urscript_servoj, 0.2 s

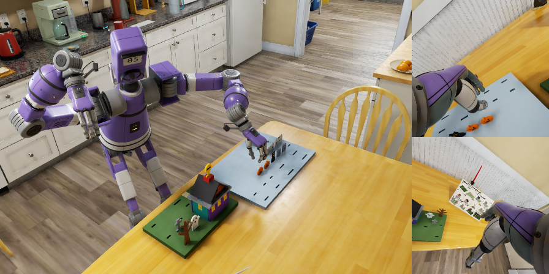R joints 152 60 -65 106 -89 115 -128, 419 -275 497, 0 0 -100, 99 -15 0, 96, tips 15 -12 123, 21 106 124, 4 106 125, -13 107 122. L joints 106 73 -82 111 47 -66 66, 553 347 148, 8 2 -100, -95 -30 -8, 21, tips 15 -29 124, 23 -65 125, 6 -65 125, -10 -40 66. Torso joints 403. Base. Camera 1500 -505 1111, -71 44 -55, 56 83 -5
servoj([2.6479, 1.0454, -1.1367, 1.8541, -1.5559, 2.0121, -2.2280]) # right
rq_move(0) # right
set_thumb([0.015, -0.012, 0.123]) # right
set_index([0.021, 0.106, 0.124]) # right
set_middle([0.004, 0.106, 0.125]) # right
set_ring([-0.013, 0.107, 0.122]) # right
servoj([1.8416, 1.2662, -1.4394, 1.9392, 0.8289, -1.1436, 1.1468]) # left
rq_move(199) # left
set_thumb([0.015, -0.029, 0.124]) # left
set_index([0.023, -0.065, 0.125]) # left
set_middle([0.006, -0.065, 0.125]) # left
set_ring([-0.010, -0.040, 0.066]) # left
set_torso([0.403])
set_base([0.000, 0.000, 0.0000])

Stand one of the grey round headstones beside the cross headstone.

servoj([1.7911, 1.3904, -1.4344, 1.9118, 0.8648, -1.0094, 1.0486]) # left
rq_move(198) # left
set_index([0.023, -0.064, 0.125]) # left
